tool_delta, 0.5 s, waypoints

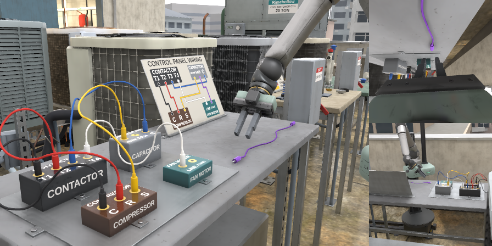R 164 255 897, -41 71 -57, 84 6 -53, 23. Base. Camera 328, 0 25 97, 100 -1 0

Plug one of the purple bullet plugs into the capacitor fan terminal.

R520506563499499507500 B500500500
